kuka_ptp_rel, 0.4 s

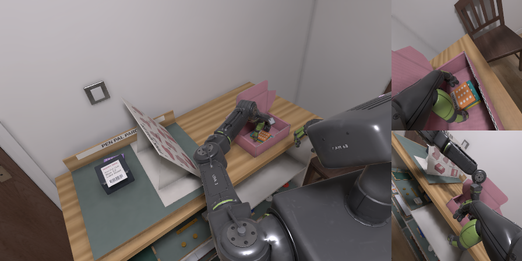R joints 42 70 -36 138 72 -60 16, 384 -173 129, 14 13 -98, 69 69 19, 40, tips 15 19 124, 24 74 125, 7 74 126, -10 40 66, -22 39 60. L joints 76 0 -77 52 78 -55 -12, 598 -105 34, 0 1 -100, -52 86 1, 71, tips 15 -4 124, 24 -89 125, 6 -89 126, -10 -41 61, -22 -40 55. Torso joints 384. Base. Camera -128 297 785, 75 -10 -66, -24 -96 -12

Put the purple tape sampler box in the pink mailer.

R: GRIP(40.1)
L: PTP_REL {A1 1.74, A2 0.44, A3 0.80, A4 1.46, A5 0.22, A6 -2.00, A7 1.25}
L: GRIP(95.3)
L: SET_thumb({thumb_x 0.1, thumb_y 15.3, thumb_z -1.0})
L: SET_index({index_x 0.0, index_y -16.3, index_z -0.9})
L: SET_middle({middle_x 0.0, middle_y -16.0, middle_z 0.7})
L: SET_ring({ring_x 0.1, ring_y 1.8, ring_z 4.5})
L: SET_little({little_x -0.8, little_y -0.4, little_z 2.1})
